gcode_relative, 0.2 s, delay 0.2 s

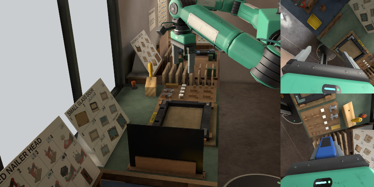R 558 -460 383, 1 2 -100, 100 -8 0, 42. L 463 420 466, -1 0 -100, 56 -83 0, 110. Base. Camera 342 1461 821, 25 -88 -41, -97 -25 -6

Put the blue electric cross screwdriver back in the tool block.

T1 G91 G1 X-0.5 Y0.8 Z0.5 A-0.1 B-0.1 C0.0 S32.2
T2 G91 G1 X-0.5 Y0.8 Z-0.1
M100 (base) 28.0 -15.1 3.7
